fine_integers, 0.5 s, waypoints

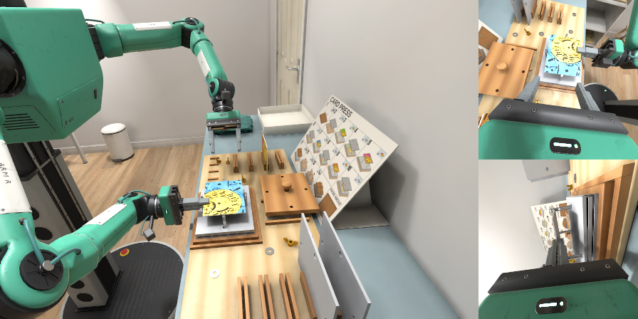R 470 -173 892, 100 2 -3, -3 0 -100, 1. L 538 -13 978, 0 -69 -72, -100 0 0, 75. Base. Camera 575 -731 1360, 0 86 -51, 100 -5 -7
47036,-17338,89202,-12358,12135,-11799,75,53818,-1318,97833,17739,-17751,7122,7453,0,0,0

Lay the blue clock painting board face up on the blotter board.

47025,-17366,87101,-13308,12980,-11182,0,53824,-1306,97833,17740,-17749,7122,7453,0,1,1
